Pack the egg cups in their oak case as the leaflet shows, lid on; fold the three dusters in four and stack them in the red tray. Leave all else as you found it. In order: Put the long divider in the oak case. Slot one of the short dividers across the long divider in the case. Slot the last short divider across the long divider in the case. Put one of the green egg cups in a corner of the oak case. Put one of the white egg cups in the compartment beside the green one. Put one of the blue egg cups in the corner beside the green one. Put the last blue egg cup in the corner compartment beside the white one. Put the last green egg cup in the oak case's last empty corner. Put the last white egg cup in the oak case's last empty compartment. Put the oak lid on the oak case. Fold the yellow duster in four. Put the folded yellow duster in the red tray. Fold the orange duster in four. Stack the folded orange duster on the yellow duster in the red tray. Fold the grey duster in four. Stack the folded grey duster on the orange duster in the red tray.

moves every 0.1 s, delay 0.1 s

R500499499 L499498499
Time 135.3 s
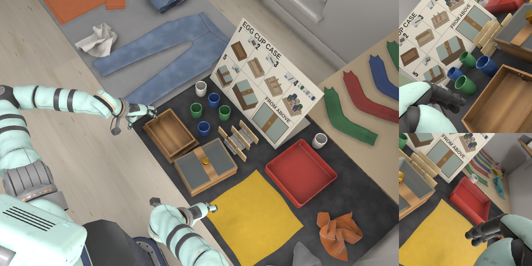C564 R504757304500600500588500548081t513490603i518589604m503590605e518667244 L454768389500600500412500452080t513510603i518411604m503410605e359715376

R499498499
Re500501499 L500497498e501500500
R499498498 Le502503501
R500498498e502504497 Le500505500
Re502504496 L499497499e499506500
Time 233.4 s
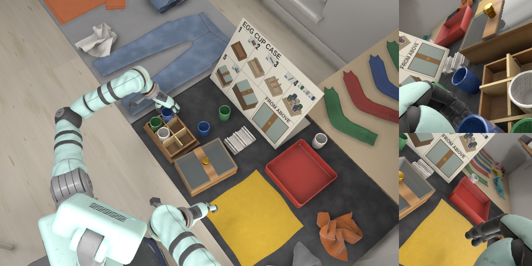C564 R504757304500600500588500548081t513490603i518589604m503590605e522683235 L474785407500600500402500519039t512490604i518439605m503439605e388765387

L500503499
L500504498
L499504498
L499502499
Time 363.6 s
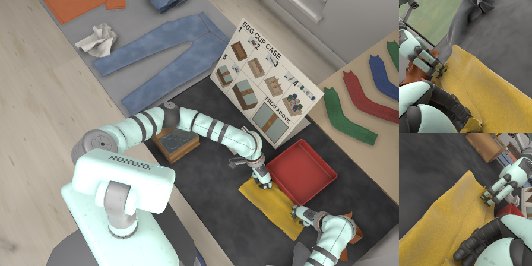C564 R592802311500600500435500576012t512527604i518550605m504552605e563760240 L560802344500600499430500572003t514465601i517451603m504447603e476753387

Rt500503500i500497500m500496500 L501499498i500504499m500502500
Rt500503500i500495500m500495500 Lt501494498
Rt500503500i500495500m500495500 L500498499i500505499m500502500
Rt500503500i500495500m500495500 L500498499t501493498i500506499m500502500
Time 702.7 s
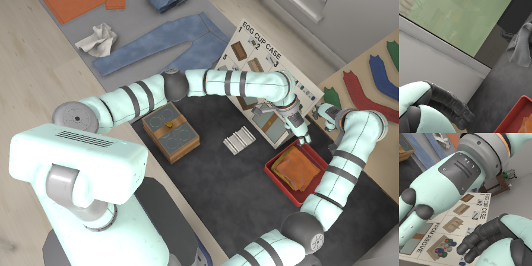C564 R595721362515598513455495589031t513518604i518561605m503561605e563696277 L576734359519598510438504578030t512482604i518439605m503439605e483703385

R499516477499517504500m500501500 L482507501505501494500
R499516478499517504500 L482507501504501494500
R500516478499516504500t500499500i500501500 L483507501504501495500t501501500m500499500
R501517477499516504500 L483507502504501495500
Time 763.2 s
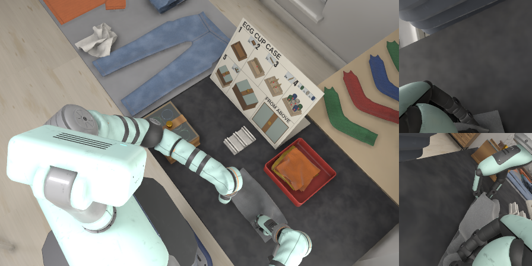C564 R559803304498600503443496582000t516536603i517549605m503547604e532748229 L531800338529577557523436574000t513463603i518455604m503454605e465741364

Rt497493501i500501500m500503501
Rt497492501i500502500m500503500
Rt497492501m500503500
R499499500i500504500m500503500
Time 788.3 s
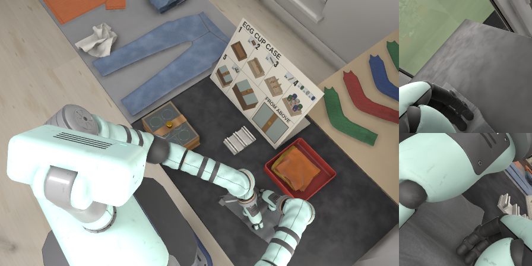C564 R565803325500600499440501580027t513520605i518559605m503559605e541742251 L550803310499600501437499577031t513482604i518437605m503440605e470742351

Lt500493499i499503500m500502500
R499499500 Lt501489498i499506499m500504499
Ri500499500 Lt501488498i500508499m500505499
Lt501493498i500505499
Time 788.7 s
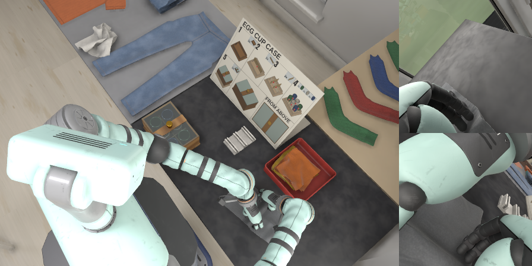C564 R565803325500600499440501580028t513519605i518560605m503560605e541742251 L550803310499600501437499577023t513476604i517439605m503442605e470742351

R499500500 L499500500t500499500i500502500
R498501500501499500500 L499500499499500499500t500502501
R498502500 L499501499t499504501i500499500
Li500498501m500500501
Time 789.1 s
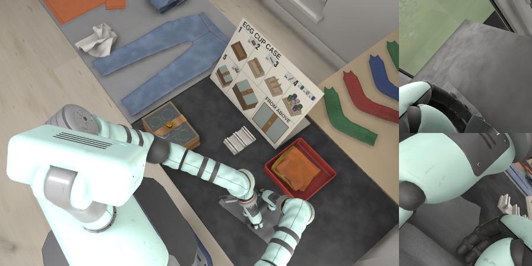C564 R565803325500600500439500579028t513519605i518559605m503560605e541742251 L550803310500600500437500577014t513471603i517444604m503445604e470742351

R499503500 L499501500t500503501
Rt500501500m500499500
R499502499t500505499i500498500 L499502501t500503501
Rt501511498i500494499m500497499 L498502501i500499500m500499500
R500502498t501518496i500490498m500495499 L497502502t500504501i500500501
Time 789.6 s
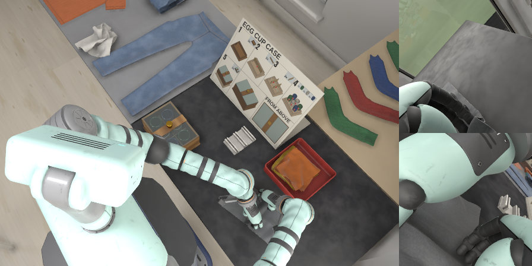C564 R564803325500600500439500579026t513520604i518558605m503559605e541742251 L550803310500600499437501577016t513473604i517444605m503446605e470742351

R501502497t501517495i499490497 L497502502t500503501i500499501m500500501
Ri499492498m500495499 L497502503t500502500
R501501498t501507498i500494499 L497502503t500495499i500503499m500502499
R501501497i500493498m500497499 L497502503t501488497i500509498m500505498
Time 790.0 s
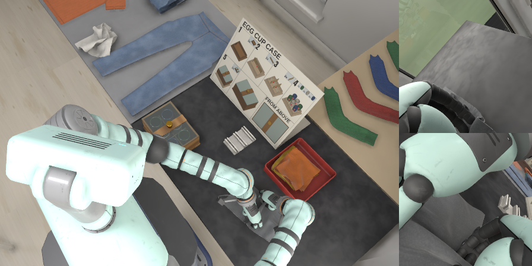C564 R565804325500600501439500579007t513533601i517552604m504554604e541742251 L550803310501600499437501577018t513475604i517442606m503445606e470742352

R501502497t501507498m500497500 L497502503t501484495i500512497m500506498
R501502497t501508498i499491498m500497500
R501502497 L498501502t501491497i500506498m500504499
R501502497m500497500 Li500506498
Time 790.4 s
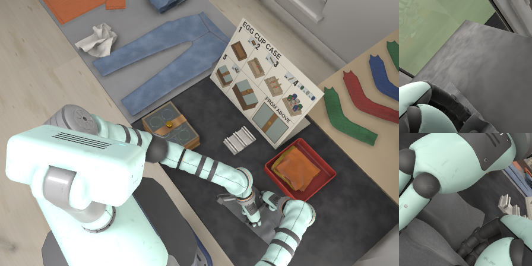C564 R565804324500600501439499579004t512534601i518551604m504551604e541742251 L549803311500600499437501577003t513465602i517449604m503449604e469742352

Rt503508497i500492497m500497499 L498502501t501491497i500507498
Ri500492497m500496499 Lm501504499
Rt503509497 L498501501
Lt501490497i500508498m500505499
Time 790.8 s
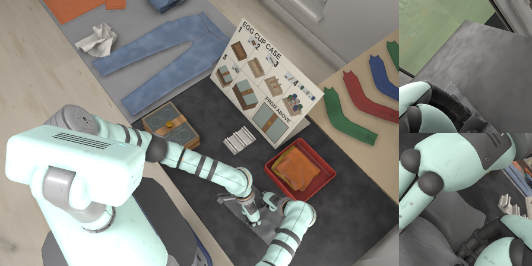C564 R566804324500600501439499579001t512535602i517549604m503550604e541742251 L549803312501600499437501577002t513465602i518449604m504450604e469742352

Ri500492498 Lt501490496
Rm500496499 L499502500
Ri500491497 Lt502489496i499509497m500505498
Rt502510496i499491497m500495499
L499501500m501505498
Ri499491497
Rt503511496i500490497 Lm501506498
R500502499
hold
Rt503512495i499490496m500495498 Lt502488495
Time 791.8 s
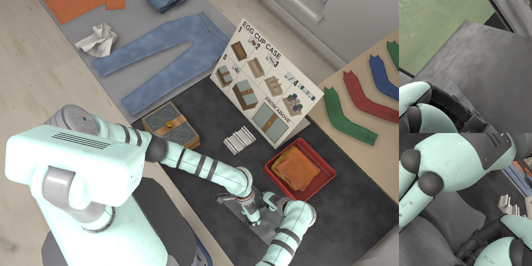C564 R565803324500600501439499579001t512534603i517548605m503549605e541742251 L549803312500600500437501577001t513465603i518450604m504451605e469742352

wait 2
R500500498499501500500t502511496i500491496m501496498 L499500500t502490496m500505498
R500498498t502503499i500497498m501499499 L499498500501500501500t501498499i500504499m500501499
R500496499499501500500t501494501i500504500m500504500 L499496500t500507501i500498500m500497500
R499494500t501492502i500505501 L499495500t500509502i500497501m500496501
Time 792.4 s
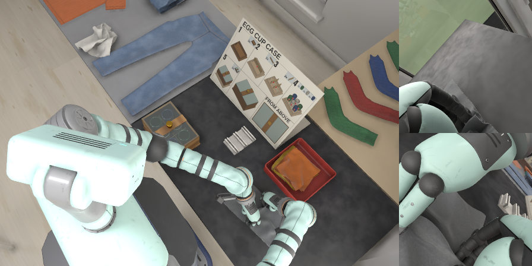C564 R566803323500600500440500580002t512534603i518548604m504549605e541742250 L549803312500600500437499577002t513466603i518450604m504451605e469742353

R498494501t501488502i500508501m500507501 L499494499t500512502i500494501m500494501
R497495501t500493501i500505501m500503501 L499494498t500507501i500496501m500496500
R497496502t500493500i500506500m500505500 L500496498t500507500i500495500m500495500
R497497503t500498500i500502500m500502500 L501497497t500501500i500499500m500499500
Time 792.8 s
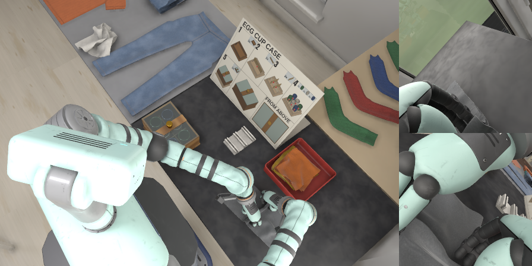C564 R565801324500600499440500580018t513524604i518555605m503555605e541742249 L549801311500600500437499577018t513476605i518445605m504445605e469742353

R497498503t500494500i500506500m500506500 L501498497t500506500i500494500m500494500
R497499503t500498500i500502500m500502500 L501499497t500502500i500498500m500498500
R497499502t500495500i500505500m500505500 Lt500506500i500494500m500494500
R497499501t500496500 L500499499t500504500
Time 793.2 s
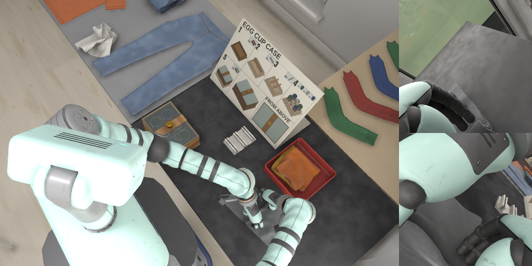C564 R565801325500600499440500580027t513520604i518559605m503559605e541742250 L550801310499600500437499577027t513480605i518441605m504441605e470742352

Li500497500
R499499500
hold
L499499500
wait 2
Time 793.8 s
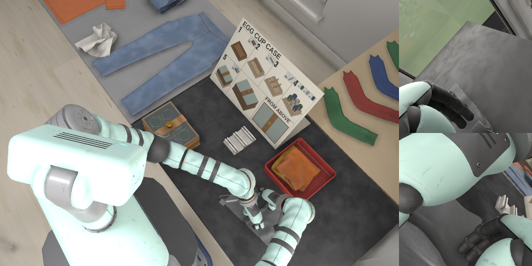C564 R564801325500600499440500580034t513516604i518562605m503562605e541742250 L550801310499600500437499577034t512484605i518437605m504437605e470742352

hold
R499500500 L499500500
R499502500 L499501500
R499502500 L499501500
R499502500 L498501500
R499502500
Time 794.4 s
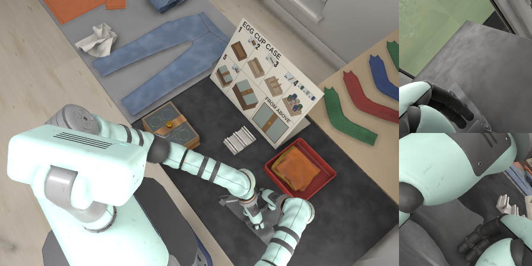C564 R564803325500600499440500580034t513516604i518562605m503562605e541742251 L550802310499600500437499577034t512484605i518437605m504437605e470742351

R499502500 L499500500
R499503500
L499500500
R499502499 L499501500
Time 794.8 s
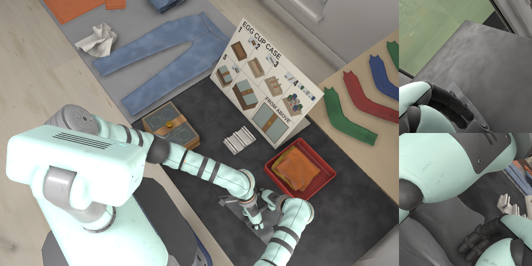C564 R564803326500600500440500580034t513515604i518562605m503562605e541742252 L550803310500600500437499577034t512484605i518437605m504437605e470742351

Rt500503500i500499500m500499500 Lt500498500i500501500
Rt500507499i500497500 L500500500t501494499i500503499m500502499
Rt501514498i500493499m500497500 Lt501490498i500506499m500503499
Rt501518496i500489498m500495499 L499501500t501489498i500507499m500503499
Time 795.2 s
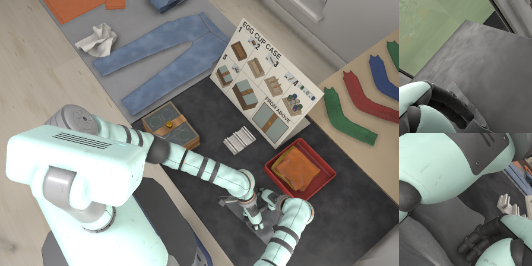C564 R564803326500600500440500580032t513517604i518562605m503561605e541742251 L550803310500600500437500577032t513482604i518438605m504438605e471742351

Rt501512497i500491498m500495499
Rt500504500i500496500 Lt500497500i500502500m500502500
Rt500497502i500500501m500499501 Lt500501500
R499501499t500495502i500501501 L499501501t499503501m500501501
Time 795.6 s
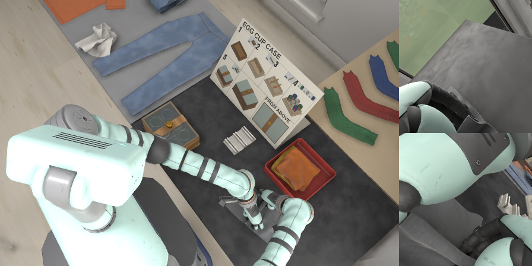C564 R564804326500600500440500580010t514531602i518553604m504556604e540742252 L550803310500600500437500577018t514473603i518444604m504441604e471742351

R499502499t500496501m500499501 Li500500501
Lt499503501i500499501
hold
Rt500496501i500503501m500501501 Lt500502500
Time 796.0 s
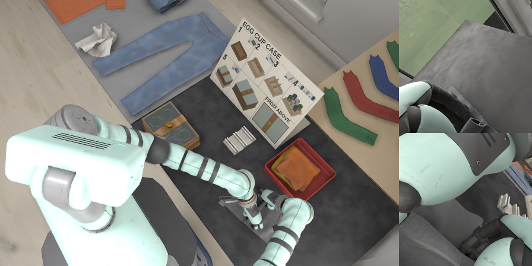C564 R564804326500600500440500580013t513528603i518553604m504555604e540742252 L550803310500600500437500578020t513476604i518443605m504442605e471741351

Rt499494501i500505501m500503501 Lt500503500i500498500m500499500
Rt499492501i500506501m500504501 Lt500504500
Rt499492501i500506501 L499501500t500504501
Rt500492501i500506501m500504501 Lt500504501i500497501
Rt500495501i500504501m500502501 Lt500501501i500499501m500501501
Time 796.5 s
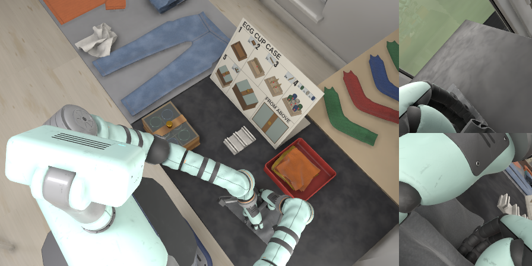C564 R564803326500600500440500580020t513523604i517555604m504557604e541742252 L550803310500600500437500577024t513479604i518443605m504442605e471742351

Lt500495499i500501500m500501500
R499502499t500502500i500501500 Lt501488497i500506498m500504499
Rt501508499i500497500m500499500 Lt501484496i500509498m500505499
Rt501514497i500493499m500497499 Lt501489497i500507498
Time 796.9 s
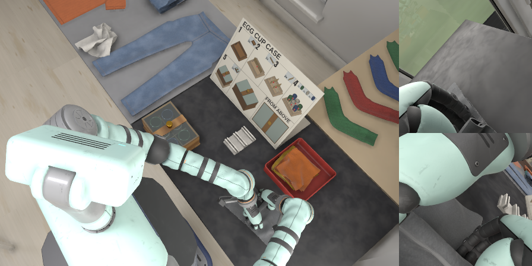C564 R564803326500600500440500580022t513522604i517556604m504557605e541742252 L550803310500600500437500577015t513472603i518446604m504444604e471742351

Rm500496499 Lt500496499i500503500
Rt501511497i500493498m500496499 Lt500500501
Rm500496500 Li500500501
Rt500505499i500495499 L499501500t500498500i500502500m500502500
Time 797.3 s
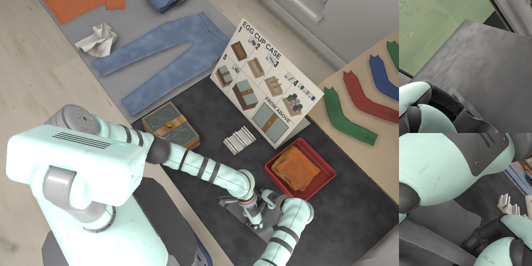C564 R564804326500600500440500580004t514535601i517550603m504553603e540742252 L550803310500600500437500577007t513467602i518450604m504447604e471742351

Rt500505499i500495499m500497500 Lt501494498i500505499m500503500
R499502499 Lt500496499i500504499
Rt500503499i500496499 Lt500498500i500502500
Rm500498500 Lt500497500i500503500
Rt501505499i499495499m500497500 Lt501493498i499505499m500503500
Rt501507498i499494499 Lt501491497i499507498m500504499
Rt501508497i499493498m500497499 Lt501489496i499509497m500505499
R500503499t501510496i500492497m500496499 L499501501t501488495i500509497
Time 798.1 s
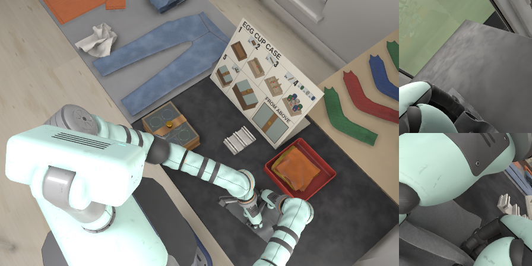C564 R564804326500600500440500580001t513535602i517549604m504550604e540742252 L550803309500600500437500577002t513466603i517452604m504451604e471741351

R500503499
Li500509497m500504498
R500502499 Lt501488495
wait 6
R499498498 L499497500
R499493498500500500500 L499492500500500499500
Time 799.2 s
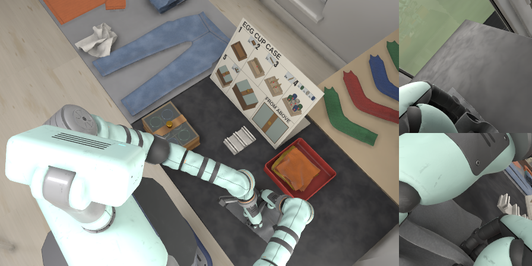C564 R564804326500600500440500580001t513535602i518549604m504549604e541742252 L550803310500600500437500577002t513466603i518452605m504451604e471741351

R500485499501499500500 L499486500499500499500
R500480499501499500500i499491497 L498481500499500499500
R498479499t501510496 L498479500499500499500
R498479499 L498480500t501487495
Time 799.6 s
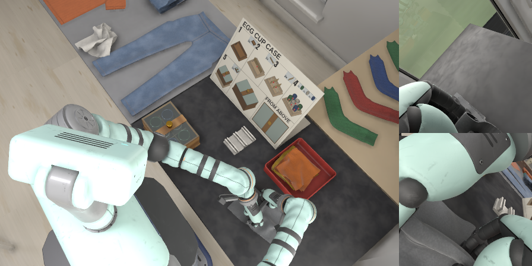C564 R565798325500600500439499579001t513535602i518549604m504549604e542742249 L550798310501600499437501577001t513466603i518452604m504452604e469742353

R500479500m500496499 L498480502
R501479500t502511496 L499479502
R500480500 L499479502i499509496
R500480500i500491497m500496498 L499480502m500504499
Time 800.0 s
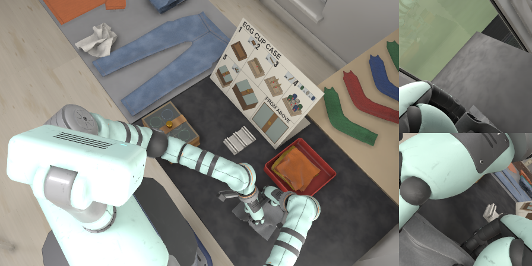C564 R565789325500600500439500579001t513535602i517549604m503548605e544740246 L550788310501600499437502577001t513466603i518452605m504452604e469741357

R500479500 L498480502
R500479500 L498479502
R501479502t501512495i500490496 L499479503i500510497
R502480502 L500480504e506491511
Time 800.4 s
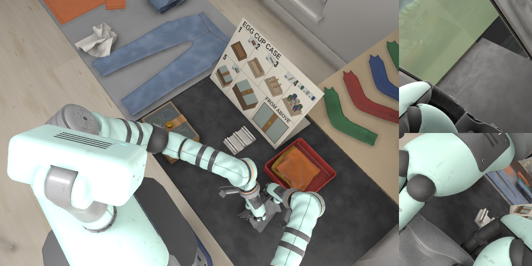C564 R565781325500600501439499579001t513535603i517549605m503548604e547738245 L550781311501600499437502577001t513466603i517452604m504453604e469740360

R502480502 L501480503e508487515
R502480502501500500500 L502480504t501486495i500510496e508488513
R503480503 L502480505
R504480503 L502480505i500510496
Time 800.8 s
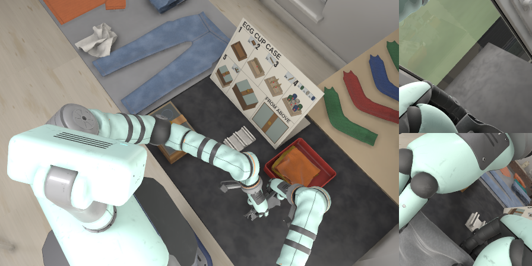C564 R567772326500600501439499579001t513535603i518548605m503548604e551734245 L551771313501600499437502577001t513466603i517452605m504453604e473734366

R505480504 L503480505i500511496m500504498
R505481504 L504481505
R504484503 L503485505
R502489502 L501490504t501485494e504491507
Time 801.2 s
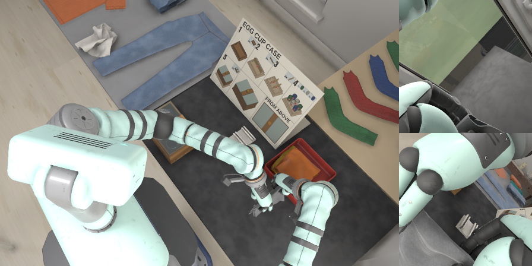C564 R569764328500600501439499579001t513535603i518548605m503548604e555730247 L553763315501600499437502577001t514466604i518452605m503453604e475731368

L500494502e503493506
hold
R499499500
R499498500
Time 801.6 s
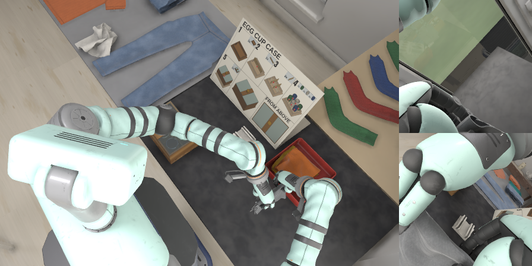C564 R570762328500600501439499579001t513535603i518548605m503548604e555730247 L553762316501600499437501577001t514466604i518452605m503453604e476729370

L499498500
hold
hold
hold
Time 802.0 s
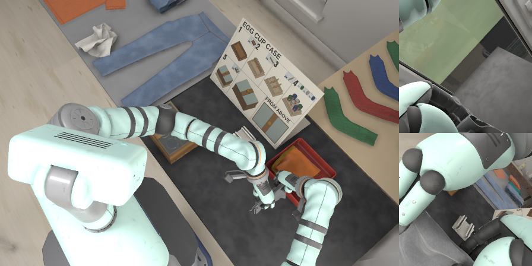C564 R570762328500600501439499579001t513535603i518548605m503548604e555730247 L553762316501600499437501577001t514466604i518452605m503453604e476729370

hold
hold
R501493502 L501494501
R503488504 L503488503500500499500
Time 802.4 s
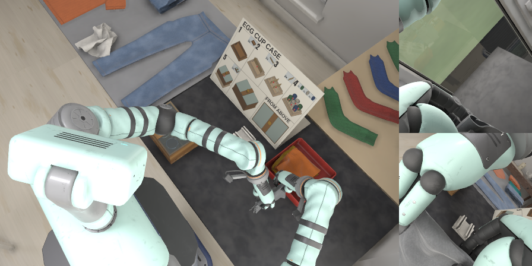C564 R570762328500600501439499579001t513535603i518548605m503548604e555730247 L553762316501600499437501577001t514466604i518452605m503453604e476729370

R505483505501500499500 L505483505501500498500
R506479507 L507479506
R507478507501500499500e506490511 L508478507501500499500
R508478507 L508478507
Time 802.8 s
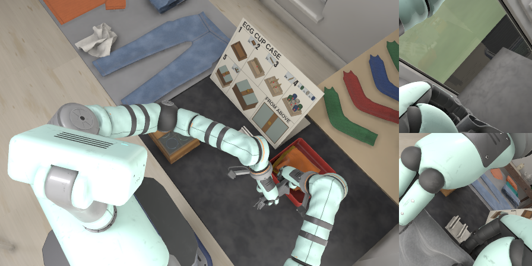C564 R573754331500600502439498579001t513535603i518548605m503548604e558725250 L557754319503600500437502577001t514466604i518452605m503453604e480724372

R508478508501500498500 L508478507501500498500
R509478508 L508478508
R509478508501500499500 L509479508501500499500
R509478508501500499500 L509479507501500499500
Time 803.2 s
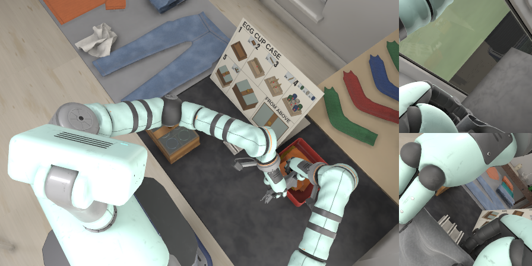C564 R578745335502600504439498579001t513535603i518548605m503548604e562719255 L561745322505600501437502578001t514466604i518452605m503453604e483718373

R510479507501500498500 L510479507501500498500
R510479507501500498500 L510480508501500498500
R510479508501500498500 L510480508501500498500
R510480508501500498500 L510479508
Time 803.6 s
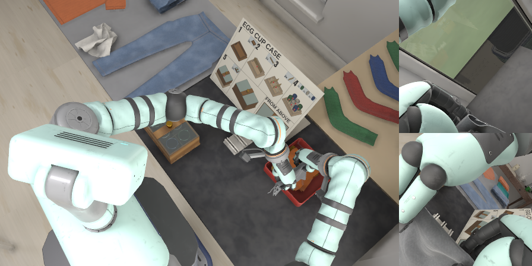C564 R582738338504600505439498579001t513535603i518548605m503548604e564714258 L565738325506600503437502578001t514466604i518452605m503453604e486713374

R510481508501500498500 L510480508501500498500
R510480508502500498500 L511481508
R511480508 L511481508501499498500
R512481508501501498500 L511481508502500498500
